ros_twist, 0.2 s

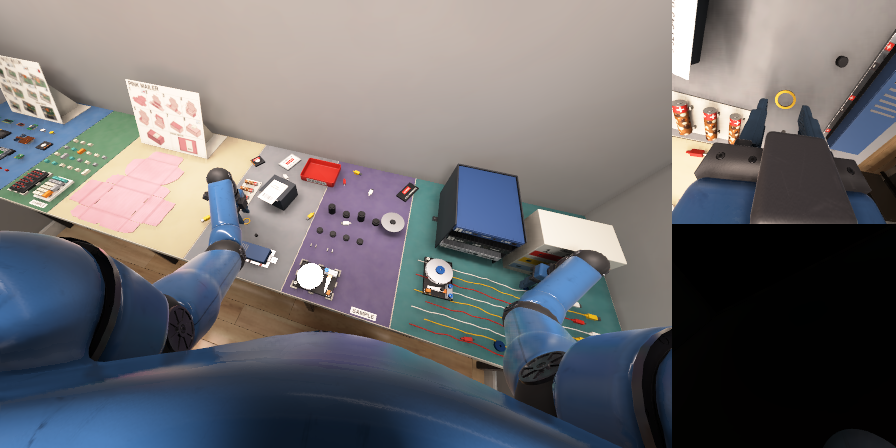R 423 -643 19, 0 0 -100, -40 -92 0, 28. L 565 470 39, 0 0 -100, -100 5 0, 46. Base. Camera 99 9 821, 52 7 -85, 14 -99 0

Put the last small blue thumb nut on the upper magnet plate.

right_twist: {linear: {x: -0.001, y: 0.002, z: -0.026}, angular: {x: 0.00, y: 0.00, z: 0.00}}
right_gripper: {position: 0.028}
left_twist: {linear: {x: 0.000, y: 0.000, z: 0.000}, angular: {x: 0.00, y: 0.00, z: 0.00}}
left_gripper: {position: 0.046}
cmd_vel: {linear: {x: 0.000, y: 0.000}, angular: {z: 0.00}}
